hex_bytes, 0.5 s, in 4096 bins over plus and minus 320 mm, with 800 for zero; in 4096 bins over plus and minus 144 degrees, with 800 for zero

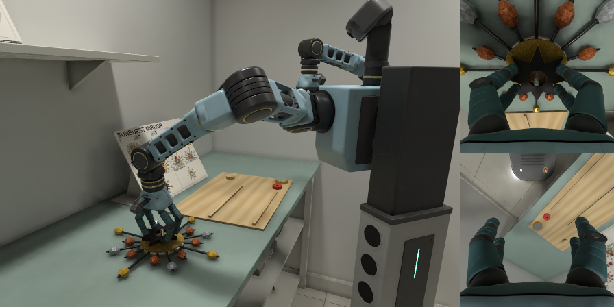R 283 129 1196, 0 100 0, -93 0 -36, 112, tips 19 -66 131, 19 66 131, -19 66 131, -19 -66 131. L -185 415 805, 6 99 14, -91 0 41, 56, tips 19 36 131, 19 -36 131, -19 -36 131, -19 36 131. Base. Camera 464, 0 24 97, 100 -1 0

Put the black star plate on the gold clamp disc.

8008008008008008000008008008008008008008008008008008008008047F78247FF8007EFA0D800800800800800800800800800800800800800800800
